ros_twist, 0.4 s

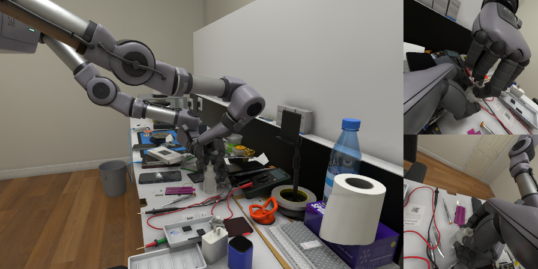R 533 -105 88, -1 0 -100, -83 56 1, 16, tips 16 28 124, 22 59 126, 5 58 125, -12 43 55, -28 40 51. L 535 -105 49, -36 -79 -50, -91 42 -1, 31, tips 17 -24 124, 23 -70 125, 5 -71 124, -12 -43 56, -28 -40 51. Base. Camera 319 -733 378, 28 92 -28, 96 -29 -1

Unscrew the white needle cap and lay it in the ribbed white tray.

right_twist: {linear: {x: 0.004, y: 0.001, z: 0.001}, angular: {x: 0.00, y: -0.01, z: -1.28}}
right_gripper: {position: 0.019}
right_thumb: {thumb_x: -0.001, thumb_y: -0.014, thumb_z: 0.003}
right_index: {index_x: 0.001, index_y: 0.014, index_z: 0.002}
right_middle: {middle_x: 0.000, middle_y: 0.011, middle_z: 0.001}
right_ring: {ring_x: 0.000, ring_y: 0.000, ring_z: 0.000}
right_little: {little_x: 0.000, little_y: 0.000, little_z: 0.000}
left_twist: {linear: {x: 0.000, y: 0.000, z: 0.000}, angular: {x: 0.00, y: 0.00, z: 0.00}}
left_gripper: {position: 0.016}
left_thumb: {thumb_x: 0.000, thumb_y: 0.000, thumb_z: 0.000}
left_index: {index_x: 0.000, index_y: 0.000, index_z: 0.000}
left_middle: {middle_x: 0.000, middle_y: 0.000, middle_z: 0.000}
left_ring: {ring_x: 0.000, ring_y: 0.000, ring_z: 0.000}
left_little: {little_x: 0.000, little_y: 0.000, little_z: 0.000}
cmd_vel: {linear: {x: 0.000, y: 0.000}, angular: {z: 0.000}}
